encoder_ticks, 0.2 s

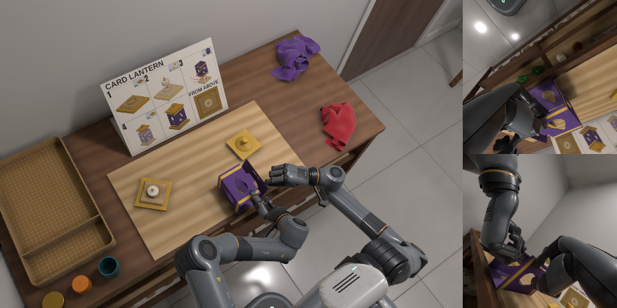R joints -22 38 2 104 -43 48 77, 469 -255 931, 56 59 -59, 39 44 81, 5, tips 16 31 123, 25 61 125, 6 44 75, -13 40 67. L joints 98 9 -108 109 32 -80 -38, 465 -175 942, 99 -10 -3, 4 18 98, 0, tips 16 -38 123, 24 -49 125, 6 -53 124, -14 -43 57. Torso joints 648. Camera 188 289 2239, 30 -35 -89, -65 -76 8
1801,2483,2074,3230,1562,2591,2923,5,16,31,123,25,61,125,6,44,75,-13,40,67,3161,2146,815,3291,2409,1135,1614,0,16,-38,123,24,-49,125,6,-53,124,-14,-43,57,648

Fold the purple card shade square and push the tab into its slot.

1803,2478,2060,3248,1552,2568,2928,5,16,31,123,25,62,125,6,44,75,-13,40,67,3159,2146,815,3291,2405,1137,1617,0,22,-63,112,23,-35,118,6,-44,120,-14,-43,57,648
